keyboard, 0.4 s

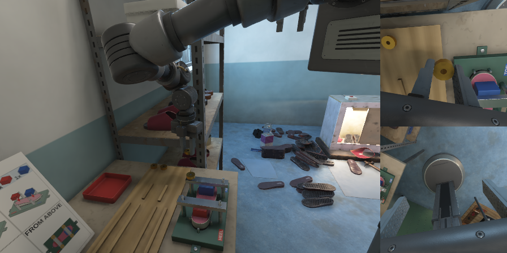R 382 -49 799, 0 100 0, 88 0 48, 110. L -28 362 633, -1 100 2, 85 2 -53, 28. Base. Camera 488, -2 38 92, 100 6 0

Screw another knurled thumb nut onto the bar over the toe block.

L> d68 r5 s85 q38 x9
